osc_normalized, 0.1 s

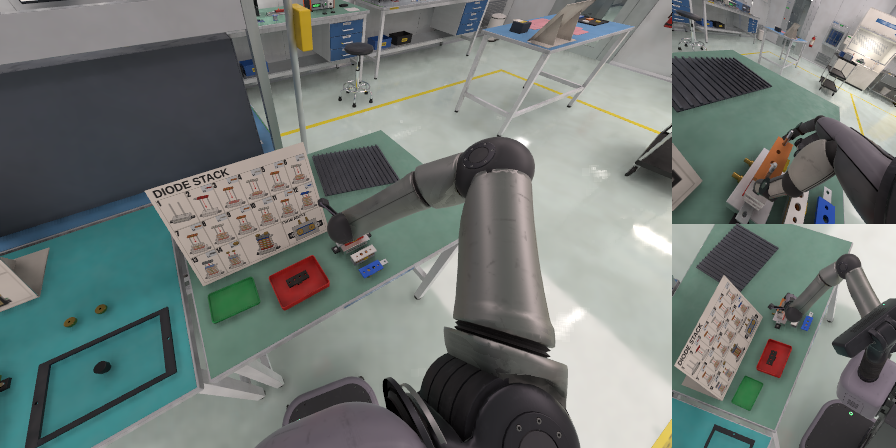R 529 -214 99, 44 9 -89, 21 -98 0, 42, tips 13 2 104, 12 75 105, 6 38 53, -9 37 47. Base. Head -18 52. Camera 123 -25 673, 58 -19 -79, -31 -95 0

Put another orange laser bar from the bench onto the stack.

[0.000, -0.003, -0.015, 0.000, 0.000, 0.000, 0.33, 0.000, 0.000, 0.000, 0.000, 0.000, 0.000, 0.000, 0.000, 0.000, 0.000, 0.000, 0.000, 0.000, 0.000, 0.000, 0.000, 0.000]
